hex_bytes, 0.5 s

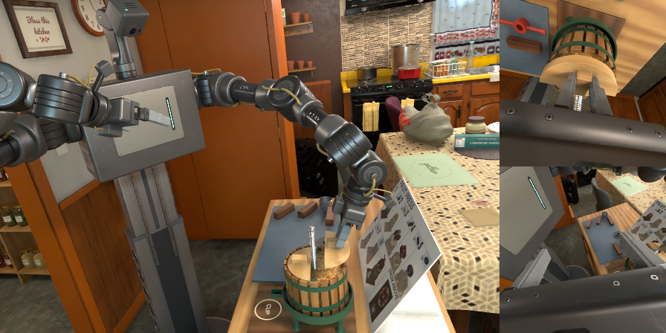R -265 149 759, 38 46 80, 91 -7 -40, 110. L 162 514 746, -33 94 7, -21 0 -98, 21. Base. Camera 1546, -5 35 93, 99 14 0

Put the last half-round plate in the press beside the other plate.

8008008008008008000007C083D8888097FD811FF4800800800
